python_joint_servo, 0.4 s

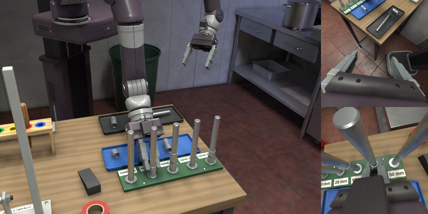R joints 26 68 15 89 22 -38 -4, 513 -464 39, 50 -50 -71, -71 -71 0, 19. L joints 4 62 -6 107 66 48 13, 455 64 142, -5 -68 -73, -97 19 -11, 94. Torso joints 797. Camera 772 -1034 571, -34 80 -49, 91 41 4
right.servo_j([0.447, 1.190, 0.269, 1.560, 0.385, -0.670, -0.064])
right.gripper.move(0.019)
left.servo_j([0.069, 1.080, -0.104, 1.865, 1.148, 0.834, 0.234])
left.gripper.move(0.094)
torso.move(0.797)

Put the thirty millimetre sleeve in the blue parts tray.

right.servo_j([0.451, 1.010, 0.269, 1.691, 0.394, -0.622, -0.079])
right.gripper.move(0.015)
left.servo_j([0.070, 1.079, -0.103, 1.868, 1.149, 0.833, 0.231])
